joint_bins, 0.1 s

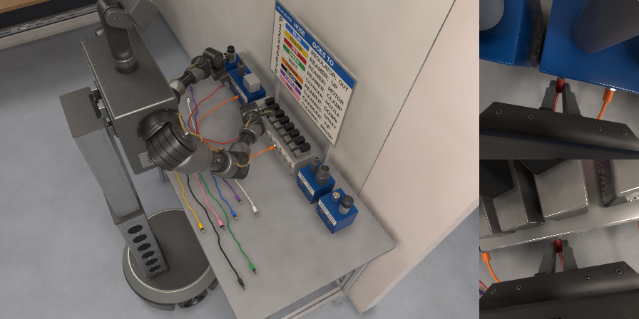R joints 31 -6 -47 63 -30 -62 81, 546 84 57, 33 24 -91, 1 -97 -25, 13. L joints 15 0 26 84 -4 -82 -22, 543 405 57, 30 1 -95, 1 -100 -1, 14. Torso joints 936. Base. Camera -50 -907 1437, 26 51 -82, 89 -45 0

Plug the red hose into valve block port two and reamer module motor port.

128 128 128 128 128 128 128 0 128 128 128 128 128 128 128 0 128 128 128 128
